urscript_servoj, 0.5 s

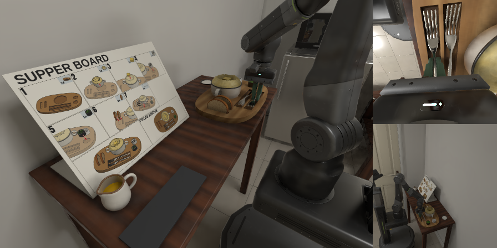R joints 31 15 109 0 56 56, 311 -227 30, 0 0 -100, 100 5 0, 7. Torso joints 308. Base. Camera 122 530 365, 50 -67 -54, -81 -59 -2
servoj([0.5413, 0.2586, 1.9071, 0.0013, 0.9781, 0.9821])
rq_move(239)
set_torso([0.308])
set_base([0.000, 0.000, 0.0000])

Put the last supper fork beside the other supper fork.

servoj([0.5393, 0.2589, 1.9077, 0.0019, 0.9776, 0.9839])
rq_move(205)
set_base([0.000, 0.000, 0.0001])
